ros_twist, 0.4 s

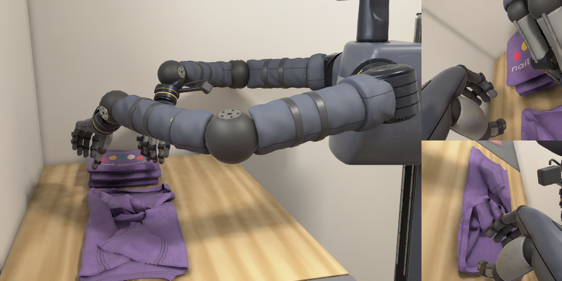R 554 12 907, 7 1 -100, 14 99 2, 37, tips 15 21 124, 21 73 126, 4 73 125, -13 73 122, -28 75 109. L 723 44 909, 35 -17 -92, -45 83 -32, 36, tips 15 -21 125, 21 -72 125, 4 -73 125, -13 -73 122, -28 -75 109. Base. Camera 346 1185 1226, 7 -97 -23, -100 -7 -2

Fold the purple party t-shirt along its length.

right_twist: {linear: {x: -0.004, y: 0.078, z: 0.002}, angular: {x: -0.01, y: 0.01, z: 0.14}}
right_gripper: {position: 0.037}
right_thumb: {thumb_x: 0.000, thumb_y: 0.000, thumb_z: 0.000}
right_index: {index_x: 0.000, index_y: 0.000, index_z: 0.000}
right_middle: {middle_x: 0.000, middle_y: 0.000, middle_z: 0.000}
right_ring: {ring_x: 0.000, ring_y: 0.000, ring_z: 0.000}
right_little: {little_x: 0.000, little_y: 0.000, little_z: 0.000}
left_twist: {linear: {x: -0.008, y: 0.103, z: 0.000}, angular: {x: 0.02, y: 0.00, z: 0.13}}
left_gripper: {position: 0.036}
left_thumb: {thumb_x: 0.000, thumb_y: 0.000, thumb_z: 0.000}
left_index: {index_x: 0.000, index_y: 0.000, index_z: 0.000}
left_middle: {middle_x: 0.000, middle_y: 0.000, middle_z: 0.000}
left_ring: {ring_x: 0.000, ring_y: 0.000, ring_z: 0.000}
left_little: {little_x: 0.000, little_y: 0.000, little_z: 0.000}
cmd_vel: {linear: {x: 0.000, y: 0.000}, angular: {z: -0.125}}
